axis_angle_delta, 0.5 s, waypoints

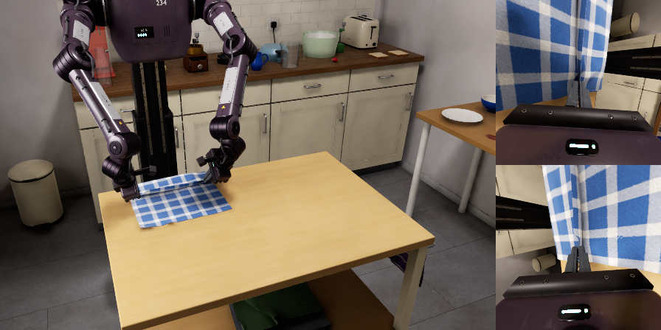R 418 -160 844, -57 26 -78, 81 1 -58, 2. L 417 87 843, -57 -26 -78, -81 0 58, 2. Base. Camera 1693 -272 1597, -82 33 -47, 37 93 0

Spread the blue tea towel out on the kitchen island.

right position: -0.1 -0.1 0.3; rotation: -0.23 0.56 -0.80 0.4; gripper: 2.6
left position: 0.1 0.1 0.4; rotation: -0.03 0.86 0.51 0.3; gripper: 2.6
base: 0.0 0.0 0.0
